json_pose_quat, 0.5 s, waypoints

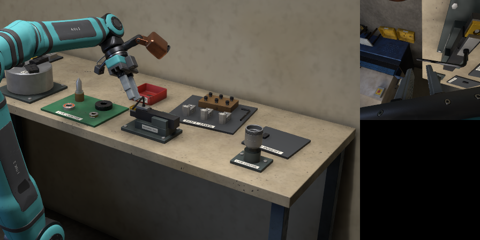R 401 107 1003, 16 -66 -73, 66 63 -41, 26. Base. Camera -114 -1484 1679, 35 84 -41, 93 -38 2
{"arm": {"position": [0.401, 0.107, 1.003], "rotation": [0.199, 0.306, 0.880, -0.305], "gripper": 0.026}, "base": [0.000, 0.000, 0.000]}

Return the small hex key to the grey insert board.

{"arm": {"position": [0.386, 0.132, 1.000], "rotation": [0.272, -0.016, 0.835, -0.478]}}
